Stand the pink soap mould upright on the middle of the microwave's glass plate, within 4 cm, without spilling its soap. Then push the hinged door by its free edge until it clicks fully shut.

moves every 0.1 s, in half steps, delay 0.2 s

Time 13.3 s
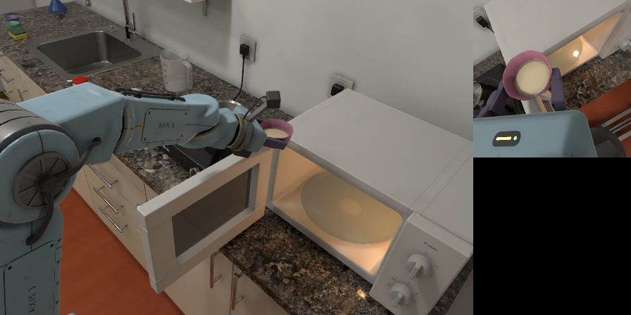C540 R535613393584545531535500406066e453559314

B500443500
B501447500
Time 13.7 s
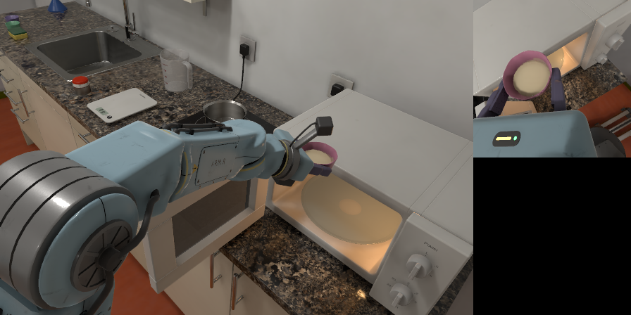C540 R554613374584546531535500406066e472559294

B500463500
B500468500
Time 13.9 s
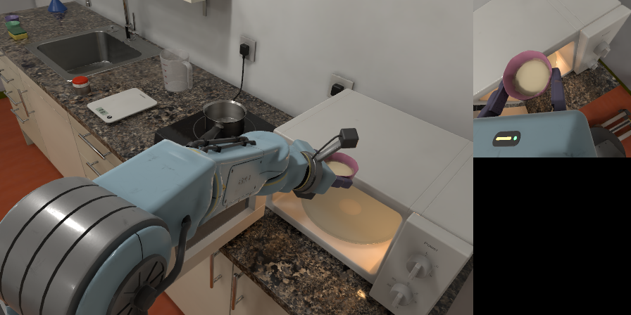C540 R561613367584546531534500406066e479559287

B500475500
B500482500
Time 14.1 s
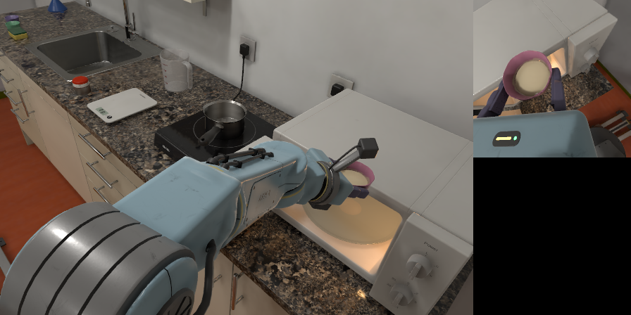C540 R567613361584546531535500406066e485559281

B500489500
B500495500
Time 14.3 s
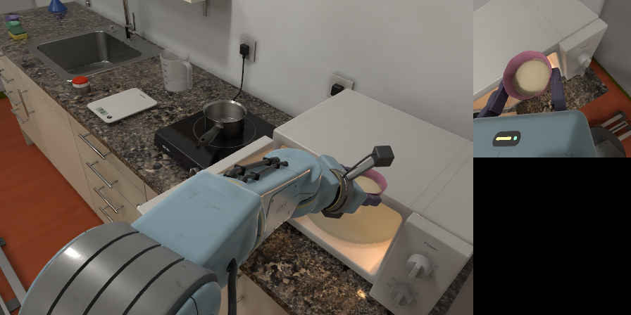C540 R570613357584546531535500406066e489559277

hold
hold
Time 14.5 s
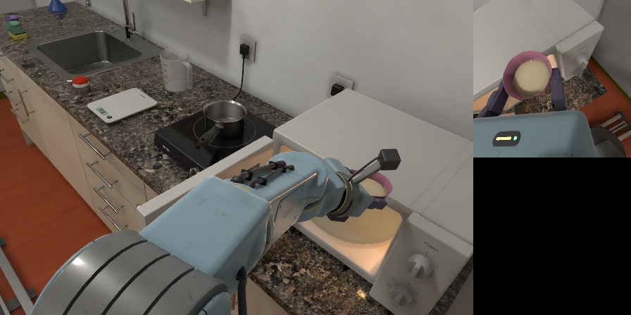C540 R571613356584546531535500406066e491559275

hold
hold
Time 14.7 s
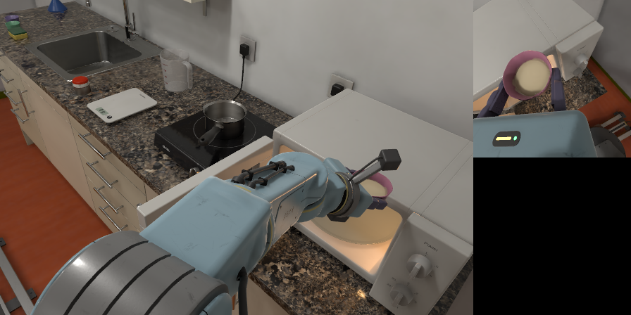C540 R571613356584545531535500406066e491559274

R496508503
R493518506500498500500
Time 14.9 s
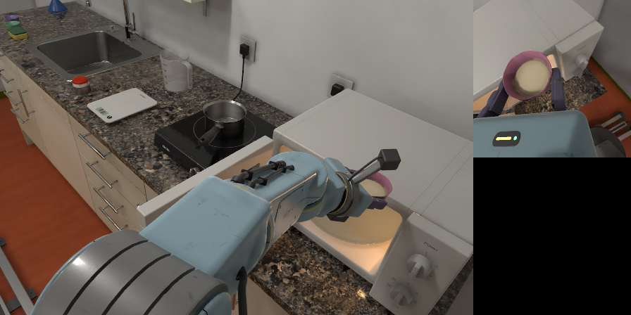C540 R571613356584546531535500406066e491559274

R490534511500496500500
R484550515500494500500
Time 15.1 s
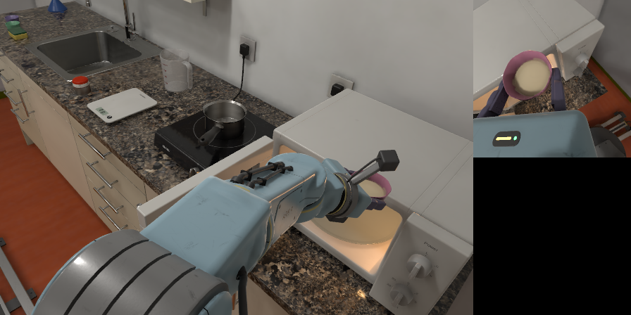C540 R571615356584546531535500406066e491559275

R477570520500492500500
R474586523500490500500
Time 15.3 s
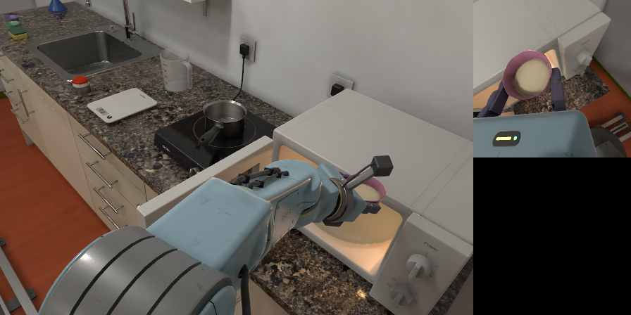C540 R569620358583546533537500407066e492560277

R472594526500490500500
R470598530500488500500
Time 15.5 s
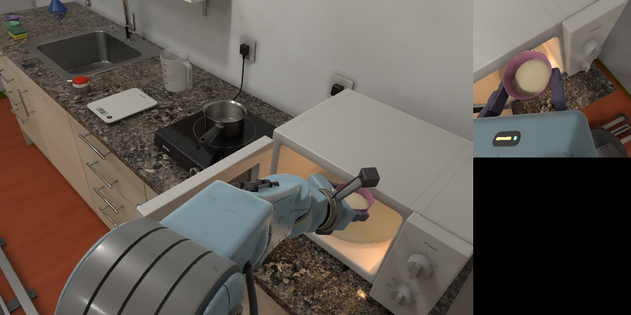C540 R567627360582545535539500408066e493560279

R469598527500488500500
R469602527500488500500
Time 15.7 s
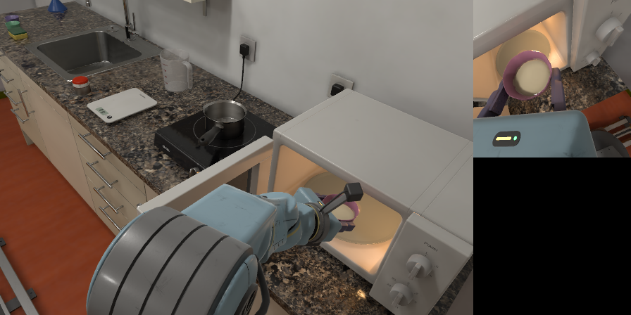C540 R564637363580545538543500410066e496562283

R474596532500490500500
R482586533500490500500
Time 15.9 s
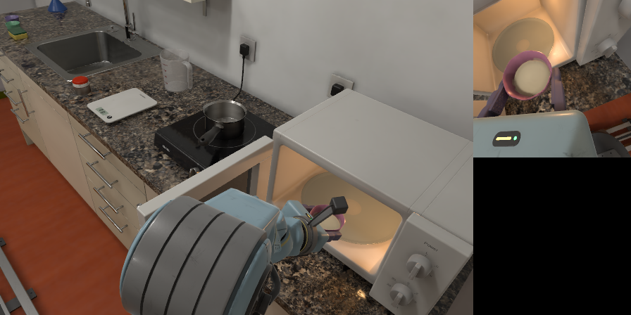C540 R559651366578546543548500412066e501567293

R497572539500492500500
R516554545500494500500
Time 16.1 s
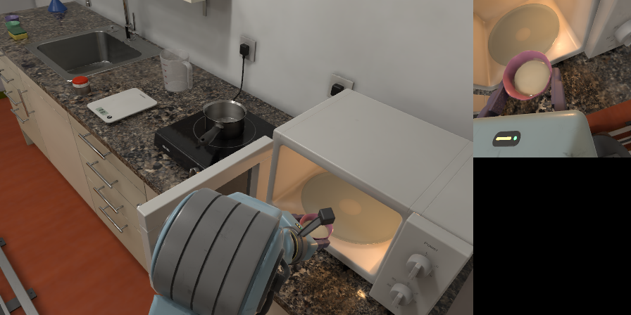C540 R557661370577546545551500414066e505572300

R536536555500496500500
R549522559
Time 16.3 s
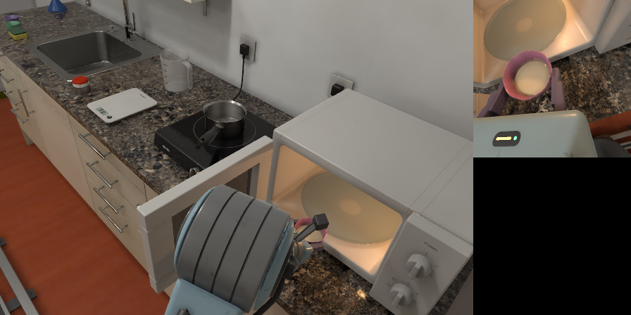C540 R559667375576546547553500415066e509577305

R557510558
R559502557e536536522
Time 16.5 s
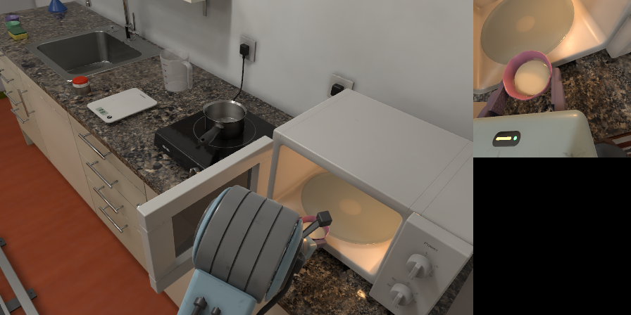C540 R564670382575546548554500416066e512582309

R563500559e534538521
R563500559
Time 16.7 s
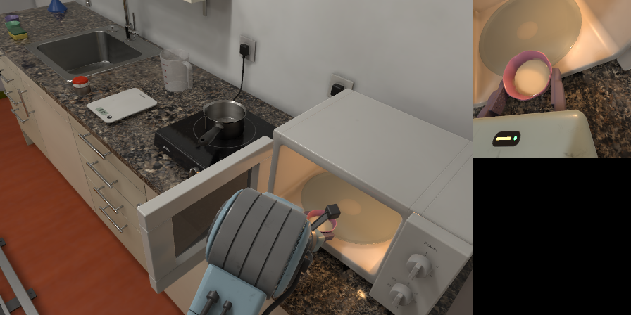C540 R570671388575546548554500416066e516586312

R560500560500498500500
R561500558
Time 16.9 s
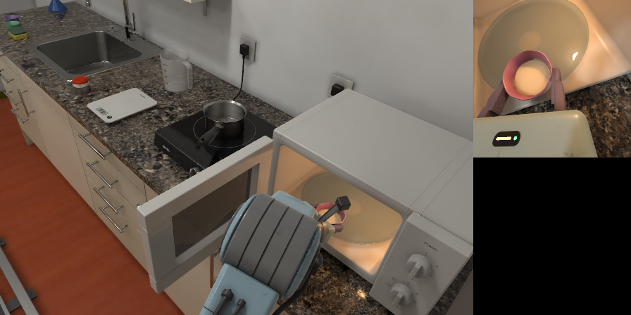C540 R577671394575546548554500416066e519590315

R557500552
R552498549
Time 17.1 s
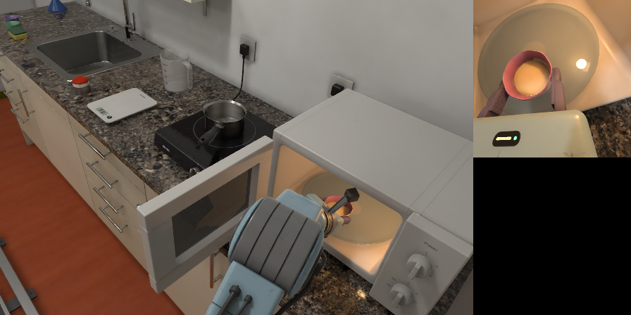C540 R584672401575546548554500416066e521595318

R537498538
R527500526
